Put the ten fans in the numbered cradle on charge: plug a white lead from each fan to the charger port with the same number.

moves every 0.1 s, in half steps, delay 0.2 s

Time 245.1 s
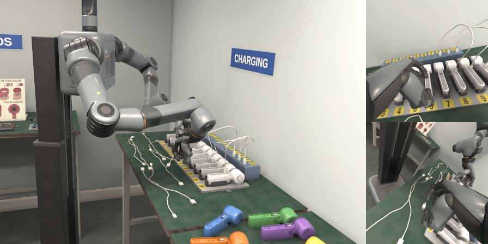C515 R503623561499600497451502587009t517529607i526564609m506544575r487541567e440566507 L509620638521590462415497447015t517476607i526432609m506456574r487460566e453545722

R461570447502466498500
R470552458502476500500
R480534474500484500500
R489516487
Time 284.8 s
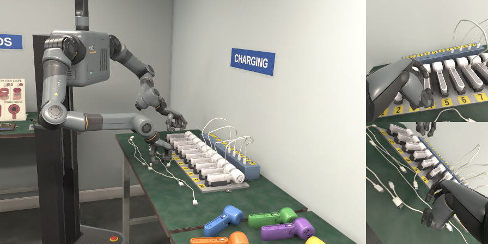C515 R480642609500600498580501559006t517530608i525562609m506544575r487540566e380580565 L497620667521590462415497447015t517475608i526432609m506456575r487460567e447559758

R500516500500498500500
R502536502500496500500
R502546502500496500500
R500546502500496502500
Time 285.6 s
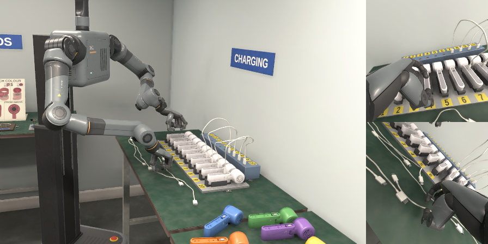C515 R481654610499600499579502561006t517530608i525562609m506544575r487540566e382582568 L498620667520590462415497447015t517475608i526432609m506456575r487460567e447559758

R500506500
hold
hold
Rt500507500i500495500
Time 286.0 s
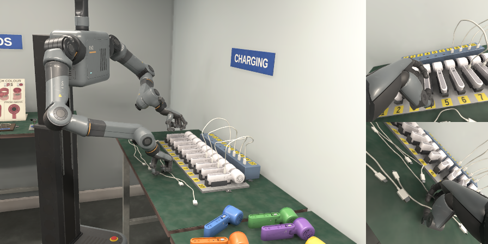C515 R481656610499600499579501561006t517530608i525562609m506544575r487540566e383582568 L497620667521590462415497447015t517475608i526432609m506456575r487460567e447559758

R500504496
Ri500495500
Ri500495500
Ri500495500
Rt500502500
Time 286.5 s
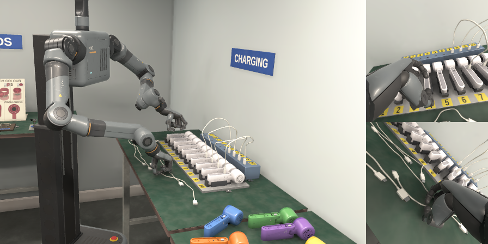C515 R481656610499600499579501561000t517537607i525556609m506544575r487540566e383582568 L497620667521590462415497447015t517475608i526432609m506456575r487460567e447559758

Rt500503500i500496500
Ri500496500
Rt500503501i500496500
Rt500504500i500495499
R498500500t501505497i500495496m500500499r500500499
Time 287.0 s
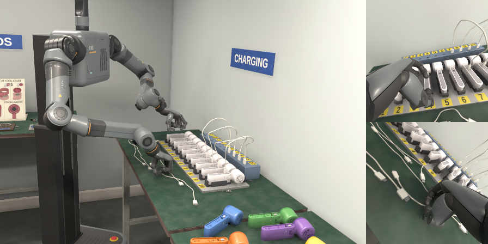C515 R481656610499600499579501561000t518538608i524552609m506544575r487540566e383582568 L497620667521590462415497447015t517475608i526432609m506456575r487460567e447559758

R498478500500496500500t501512493i499489492m500500497r500500497
R500448502500490500500t503517490i499484488
R505416510500486500500m500500497r500500497 L500500500
R504400518500486500500m500500497r500500497
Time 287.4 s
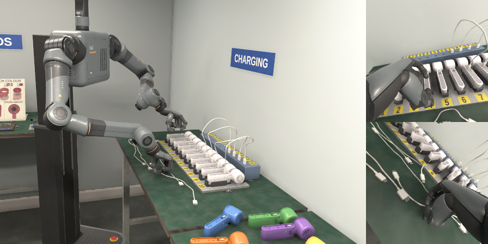C515 R481652610499600499578501563000t518539608i524552609m506544573r487540565e383580566 L498620667520590462415497447015t517475608i526432609m506456575r487460567e447559758

R506392522500486500500m500500497
R508394525500486500500m500500497r500500497
R511396529500488502500m500500497r500500497
R511396529500488502500m500500497
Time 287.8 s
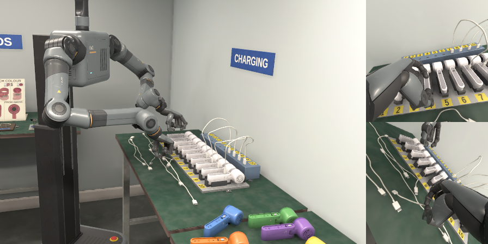C515 R482631614500600499571501571000t518539608i524551609m506544570r487540561e386575560 L497620667521590462415497447015t517475608i526432609m506456575r487460567e447559758

R512394523500488500500m500500497r500501497e541480490
R515394513500488500500m500500497e543476490 L500500496
R518396498500486502500m500500497e547468486 L500504478
R523398482500484502500m500501498r500501499 L500512454
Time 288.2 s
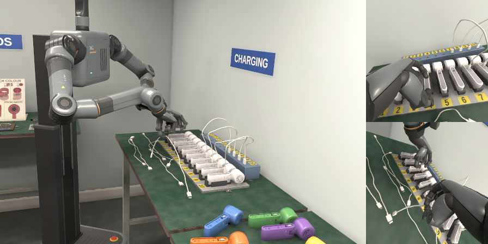C515 R484611619500600498565501576000t518539608i524551609m506544566r487541558e393572558 L498620667520590462415497447015t517475608i526432609m506456575r487460567e447559758

R525406462500484502500r500502499 L500520426
R527410445502484500500 L500526404e524540412
R526420435502486500500 L499526396e524536402
R526424431500486502500 L499526396500500498500e517532398
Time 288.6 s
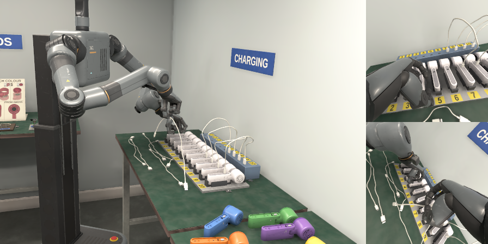C515 R489589615499600498556502583000t518539608i524551609m506545564r486542557e402563554 L497623657520590462415497447015t517475608i526432609m506456575r487460567e449565749

R521428440500486502500 L499526398e509526399
R518432454500488500500 L499524400e505520399
R513442469500492500500 L500524406500500500500e499514402
R508452479500494500500 L499522416e496508410
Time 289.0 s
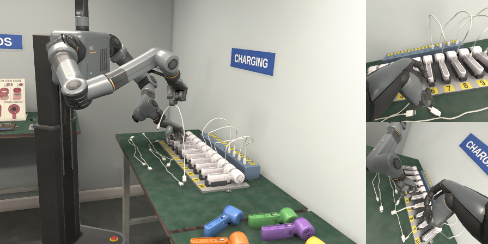C515 R495570600499600499546501589000t518539608i524551609m506545564r486543556e409552550 L498629632521590463415498447015t517475608i526432609m506456575r487460567e453572722

R503464490 L498516436e494502432
R500476496498498500500 L499510460e496500458
R500488502 L498504482
L500500496
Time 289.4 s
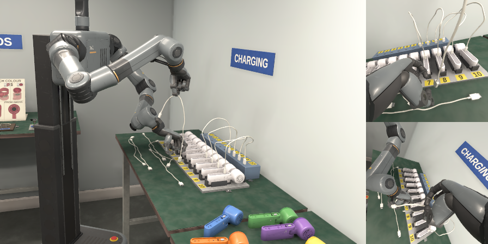C515 R496561596499600499542501591000t518539608i524551609m506545564r486543556e412548550 L497634615521591463415498447015t517475608i526432609m506456575r487460567e452573707

R500500502
hold
hold
hold
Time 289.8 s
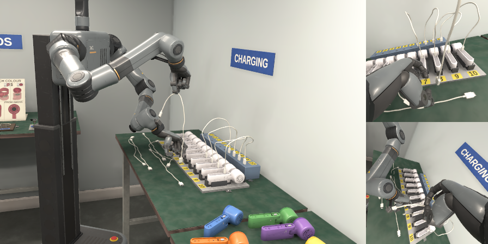C515 R496560597499600498542502591000t518539608i524551609m506545564r486543556e413548550 L497634614521590463415498447015t517475608i526432609m506456575r487460567e452573706

hold
hold
hold
hold
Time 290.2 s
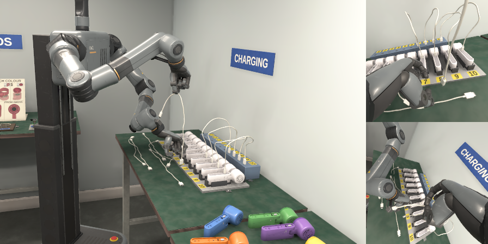C515 R496560597499600498542502591000t518539608i524551609m506545564r486543556e413548550 L497634614521590463415498447015t517475608i526432609m506456575r487460567e452573706

hold
hold
hold
hold
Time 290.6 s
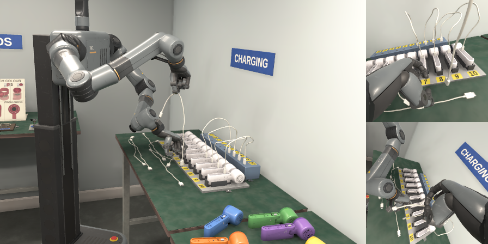C515 R496560597499600498542502591000t518539608i524551609m506545564r486543556e413548550 L497634614521590463415498447015t517475608i526432609m506456575r487460567e452573706

hold
hold
hold
hold
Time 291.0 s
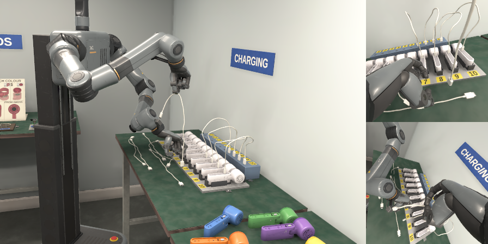C515 R496560597499600498542502591000t518539608i524551609m506545564r486543556e413548550 L497634614521590463415498447015t517475608i526432609m506456575r487460567e452573706

hold
hold
R500500498500496500500 L505502494500508500500
R500500496500490500500 L511504489502518502500
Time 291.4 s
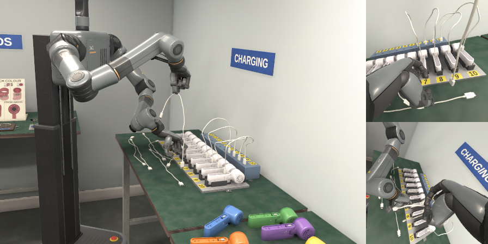C515 R496560597499600498542502591000t518539608i524551609m506545564r486543556e413548550 L497634614521590463415498447015t517475608i526432609m506456575r487460567e452573706

R502500496502482500500 L517506484504526502500
R502500496502476500500 L520508478504534502500
R503500492500472500500 L524510476504538504500
R503500492498472500500 L524508476502536504500e522476498
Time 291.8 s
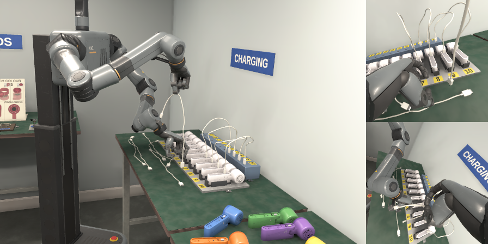C515 R497560596500600499533501594000t518539608i524551609m506545564r486543556e415547551 L500635611515591462408498460015t517475608i526432609m506456575r487460567e455571706

R501498494500476502500 L522508476502534502500
R501498494500480502500 L520506480504532500500
R502500496500486500500 L515504485502526500500
R500500498500492500500 L509502491502516502500
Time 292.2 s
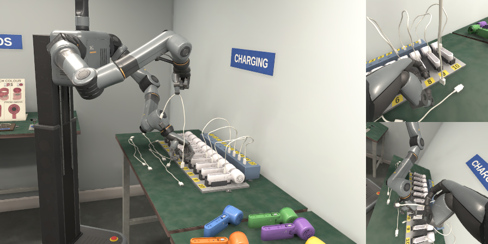C515 R497560594499600499514501599000t518539608i524551609m506545564r486543556e419545553 L504637606503593463401497486015t517475608i526432609m506456575r487460567e459566705

R500500500500496500500 L504500496
L500500498500502500500
L500500500
hold
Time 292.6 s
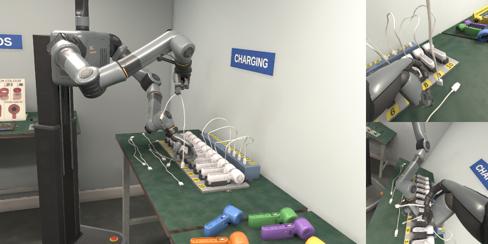C515 R497560594499600499508501600000t518539608i524551609m506545564r486543556e419545553 L506638604499593464400497496015t517475608i526432609m506456575r487460567e460565705

hold
hold
hold
hold
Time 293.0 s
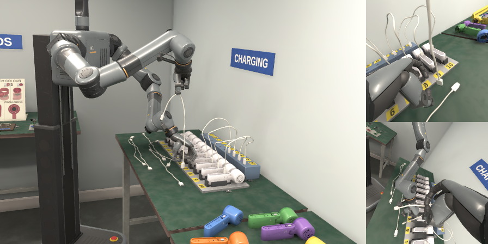C515 R497560594499600499508501600000t518539608i524551609m506545564r486543556e420545553 L506638604499593464400497496015t517475608i526432609m506456575r487460567e459565705

hold
hold
L500500496500502500500i500501500
L498502474498510498500t500495500i499505500
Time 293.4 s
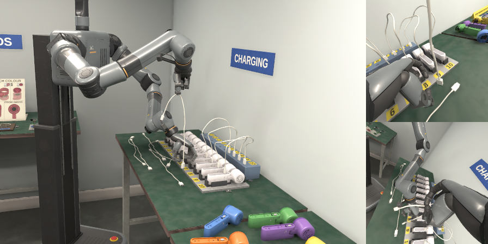C515 R497560594499600499508501600000t518539608i524551609m506545564r486543556e419545553 L506638604499593464400497496015t517475608i526432609m506456575r487460567e459565705

L498502452496518498500
L496502456494522499500i499505500
L498500474494522499500i499505500e507490491
L499500490496514500500t500499500i499505500
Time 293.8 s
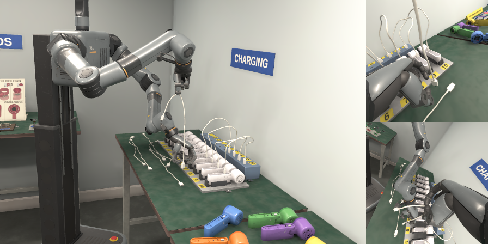C515 R497560594499600499508501600000t518539608i524551609m506545564r486543556e419545553 L506638597496592462400498505009t517472608i525436609m506456575r487460567e459565700

Lt500498500i499505500
L498500502500500500500t500497500i499505500
Lt500497500i499505500
Lt500496500i499506500
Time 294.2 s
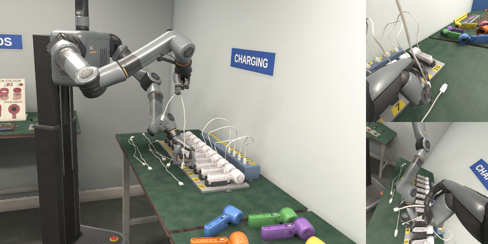C515 R497560594499600499508501600000t518539608i524551609m506545564r486543556e419545553 L505638595493592461401498514004t517470608i525442609m506456575r487460567e460564700

Lt500496500i499505500
Lt501498498i500503498
Lt502492495i500507494m500500498r500500498
R498500502 L500498504t502486492i499512490m500500497r500500497
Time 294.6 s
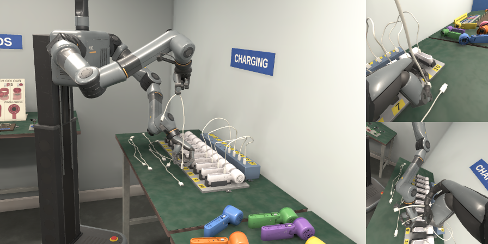C515 R497560594499600499508501600000t518539608i524551609m506545564r486543556e419545553 L505638595493592461401498513000t517467609i524447610m506456575r487460567e460564700

R497502512 L496490524500494500500t502484492i499513490
R498506526500502500500 L494482549500484500500t502483492i499514491m500500497r500500497
R498512546498504502500 L492476575500476500500m500500497r500500497
R500516564498506504500 L494472593498472500500m500500497e503502584
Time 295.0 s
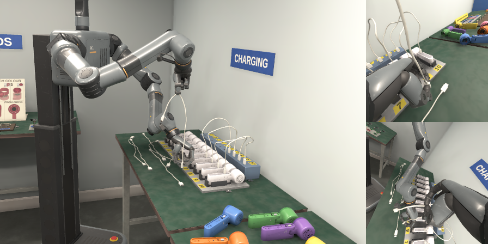C515 R497560595499600499509501600000t518539608i524551609m506545564r486543556e420545554 L505637599495592461401498510000t516466607i524448608m506456572r487460564e460564706

R504518574500506504500 L499470602498470500500i499515490m500500497r500500497e502498588
R510520573500506502500 L507470602500470500500e497496581
R518520571500506502500 L517474601500468500500m500500497r500499497e492492573
R524518566500506502500 L528476596500470500500e492488565
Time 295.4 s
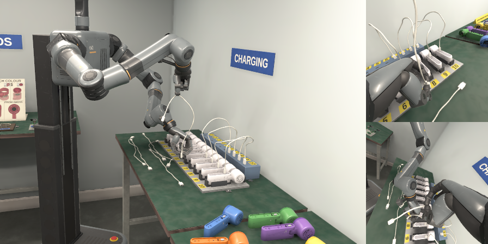C515 R498564609496600498513502599000t518539608i524551609m506545564r486543556e423548558 L504631619503591459401498489000t516466608i524447609m506456568r487460560e460564724

R534518563500506504500 L544480591500472502500m500500497r500499498e495486553
R545516558500506504500 L559484583500474502500e498484540
R556514547500506502500 L574490570500478500500e502484526
R563514537500504500500 L585496557500482500500m500499498r500499499e509484509
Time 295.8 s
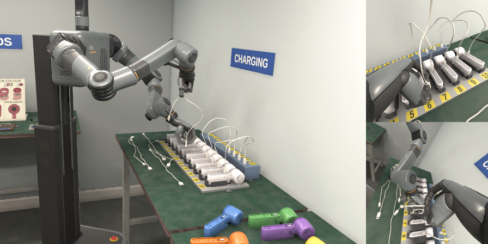C515 R504568623494600498517503599000t518539608i524551609m506545564r486543556e431548567 L512626639511591460406498467000t516466608i524447609m506456565r487459558e459561736

R567512528500504500500 L592500544500484500500e513486493
R566510524 L597502536500488500500e516488481
R560510521500502500500 L597508530500490500500e517490470
R554512517500502500500 L595510530500490498500e517492464
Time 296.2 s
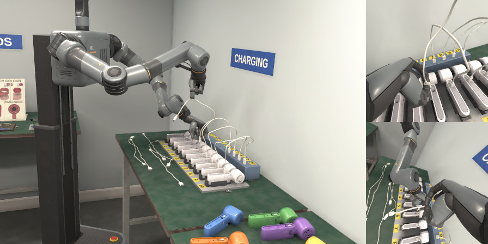C515 R516571630492600498520503598000t518539608i524551609m506545564r486543556e438544575 L529625650516591462410497456000t516466608i524447609m506455563r487458557e460559737

R543514514500502500500 L584512525500492498500
R535516511 L574516522500492500500
R527516508 L556518515500494500500
R518516504500502498500 L539520513502496498500
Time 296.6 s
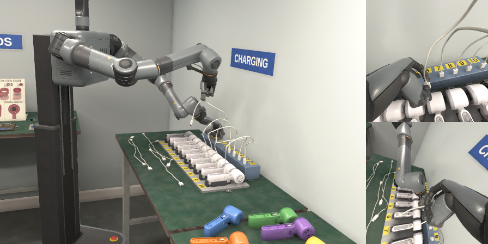C515 R528574635491600499521503598000t518539608i524551609m506545564r486543556e447536590 L551628657519591463414497450000t516466608i524447609m506455563r486458557e464557727

R508512503 L523518506
R502508502 L510516501
R500504500 L502510500
hold
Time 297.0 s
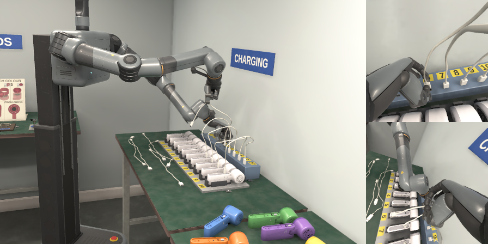C515 R532577636491600499522503597000t518539608i524551609m506545564r486543556e448535594 L559632659520591464415498447000t516466608i524447609m506455563r486458557e465559721

L498500500500498500500
hold
hold
L500500500
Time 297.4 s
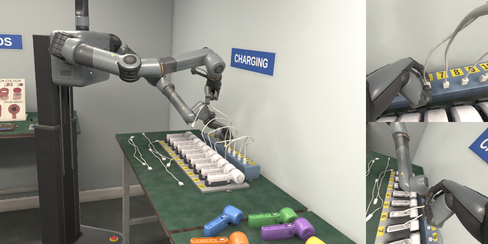C515 R532577636492600499522503597000t518539608i524551609m506545564r486543556e448535594 L559633659520591464415498447000t516466608i524447609m506455563r486458557e465559721

hold
hold
L498502500
L498504500
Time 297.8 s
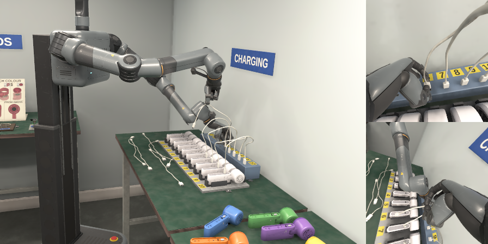C515 R532577636492600499522503597000t518539608i524551609m506545564r486543556e448535593 L559633659520591464415498447000t516466608i524447609m506455563r486458557e465559720

L498504500498498500500
L498502500
L500506500t504484491i499515489r500499500
L500508500
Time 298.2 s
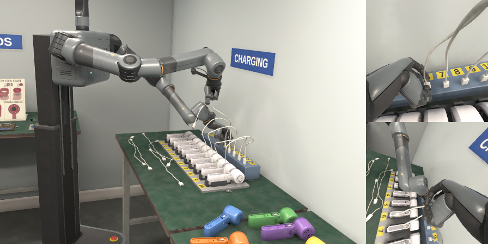C515 R532577636492600499522503597000t518539608i524551609m506545564r486543556e448535593 L559634659520591464416498446000t516466608i524447609m506455563r486458557e464559720

L500512500
L498512500
hold
hold
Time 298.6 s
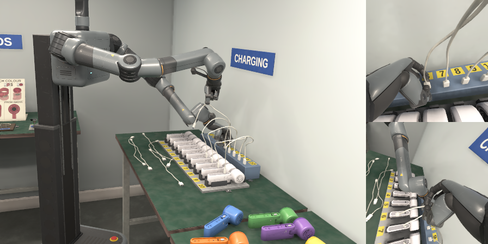C515 R532577636492600499522503597000t518539608i524551609m506545564r486543556e448535593 L559635659521591464416497446000t516466608i524447609m506455563r486457557e464560719

hold
L498512500500502500500
L498518502500504500500
L498520502
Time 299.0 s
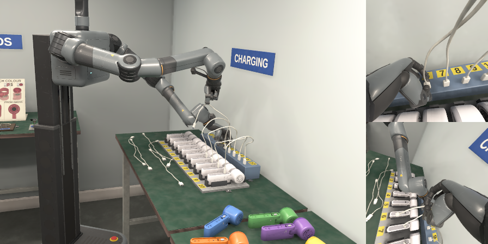C515 R532577636492600499522503597000t518539608i524551609m506545564r486543556e448535593 L559636659521591464416498446000t517466608i524447609m506455563r486457557e464560719

L498518500
L496520502
L496522502
hold
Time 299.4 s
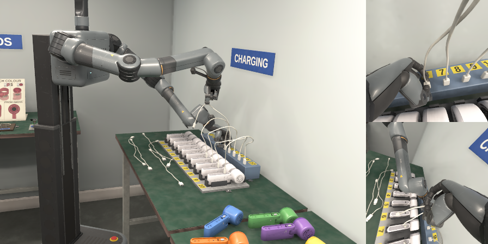C515 R531577636492600499522503597000t518539608i524551609m506545564r486543556e448535593 L559637659521591463415498447000t517466607i524447609m506455563r486457557e463561718

L496520502
L498514500
L498508500
L498506500
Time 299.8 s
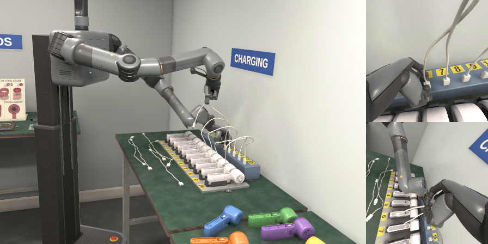C515 R531577636492600499522503597000t518539608i524551609m506545564r486543556e448535593 L559637659521590463415498448000t517466607i524447609m506455563r486457557e463561718

hold
hold
L498504500t503488495i499512493
L500500498t501496499i500504498
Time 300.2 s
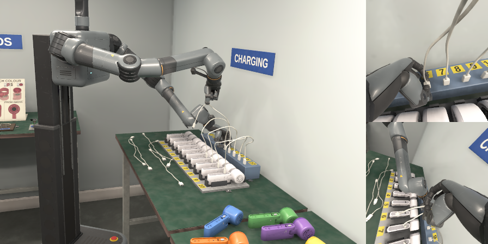C515 R532577636492600499522503597000t518539608i524551609m506545564r486543556e448535593 L559637659520591463415498447000t517466607i524447609m506455563r486457557e463561718

Lt500501500i500499500e504494502
L498498500t500502500
L495488512t500502500i500498500
L488476527t500503500i500498500
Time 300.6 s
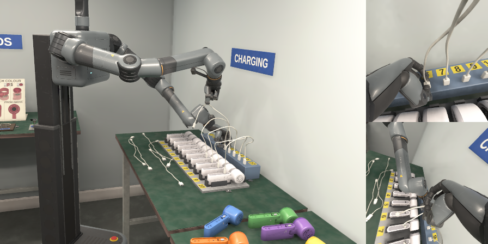C515 R532577636492600499522503597000t518539608i524551609m506545564r486543556e448535593 L559637659520591463415498447000t517467607i525446609m506455563r486457557e464560719

L469464535t500505500i501493500m500500502r500501501
R498500502 L447456533t500509501i501487500m500500506r500501505
R501506506500502500500 L429458514t500508501m500502507e486484573
R503512508500504500500 L417464491500500500500t500504500m500501508r500501505e485488556
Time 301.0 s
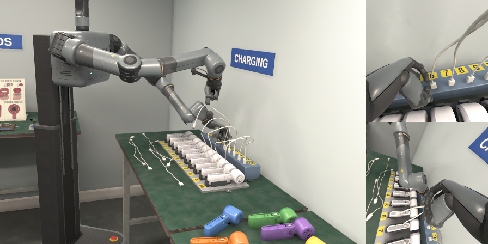C515 R532577635492600499522503597000t518539608i524551609m506545564r486543556e448535593 L554632665520591463415498447006t517471607i525441609m506455564r486457557e462558733

R507524511500510500500 L412468478r500501505e484496542
R509536513500514500500 L411470472502500502500i500499500m500499504e486500529
R510542519500514500500 L417470465505500506500r500501504e495500510
R510540521500514500500 L422472459507502511500m500500502e503500494
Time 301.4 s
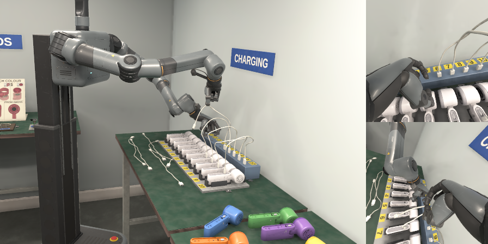C515 R533580637491600499526503597000t518539608i524551609m506545564r486543556e448536595 L539624664521591463415498447015t517476608i526432609m506457572r487459563e460557742

R510532517500512500500 L438476451510504517500e514498475
R507526513500510500500 L457480448512504519500e520496458
R507518507500506498500 L476488456510502517500e520496458
R504512504500504498500 L489494471507502513500
